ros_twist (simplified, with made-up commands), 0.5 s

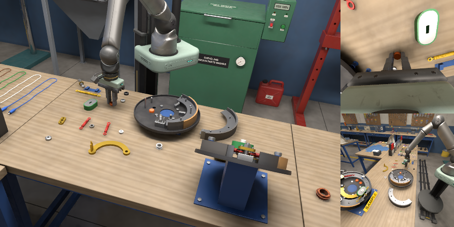R 271 -435 820, 0 0 -100, -91 -41 0, 20. Base. Camera 1275 -892 1507, -65 51 -56, 58 81 7

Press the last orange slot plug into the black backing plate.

twist: {linear: {x: 0.000, y: 0.001, z: 0.054}, angular: {x: 0.00, y: 0.00, z: 0.00}}
gripper: {position: 0.000}
cmd_vel: {linear: {x: 0.000, y: 0.000}, angular: {z: 0.000}}
